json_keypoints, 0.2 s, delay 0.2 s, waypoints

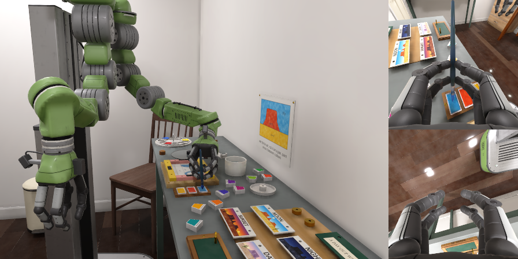R 116 -597 95, 0 0 -100, 18 98 0, 30, tips 18 -23 147, 18 22 146, -18 23 147, -18 -23 147. L 424 -280 86, -15 -85 -50, -99 17 0, 3, tips 19 8 146, 18 -11 145, -18 -10 145, -18 9 146. Base. Camera 381 -1184 413, 2 98 -20, 100 -2 1
{"right": {"points": [116.0, -597.0, 215.2, 111.4, -621.1, 95.1, 120.2, -572.3, 95.3], "thumb": [18.5, -23.2, 146.8], "index": [18.4, 22.4, 146.1], "middle": [-18.4, 22.6, 146.8], "ring": [-18.4, -23.0, 146.9]}, "left": {"points": [441.6, -177.9, 145.8, 412.5, -278.3, 85.6, 435.4, -282.2, 85.6], "thumb": [18.8, 8.3, 146.2], "index": [18.4, -10.9, 145.3], "middle": [-18.4, -10.4, 145.4], "ring": [-18.4, 9.3, 145.8]}, "base": [0.0, 0.0, 0.000]}

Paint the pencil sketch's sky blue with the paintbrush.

{"right": {"points": [115.7, -596.5, 215.6, 111.1, -620.5, 95.6, 119.9, -572.0, 95.7], "index": [18.4, 21.4, 145.6], "middle": [-18.4, 21.3, 145.6], "ring": [-18.4, -21.6, 145.8]}, "left": {"points": [441.6, -178.1, 143.9, 414.1, -279.1, 84.5, 433.8, -282.5, 84.4], "thumb": [18.8, -17.6, 131.3], "index": [18.4, 26.1, 120.3], "middle": [-18.4, 24.8, 122.8], "ring": [-18.4, -25.9, 122.7]}, "base": [0.0, -0.1, 0.000]}
